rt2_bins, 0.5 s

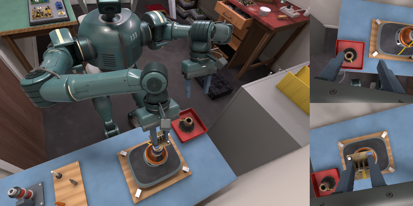R 562 -57 288, 35 -2 -94, -7 -100 0, 27. L 473 151 306, 38 -7 -92, -18 -98 0, 66. Base. Camera 719 -207 763, -48 34 -81, 49 87 8

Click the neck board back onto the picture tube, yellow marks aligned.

0 128 128 132 128 128 128 102 128 128 128 128 128 128 103 128 128 128
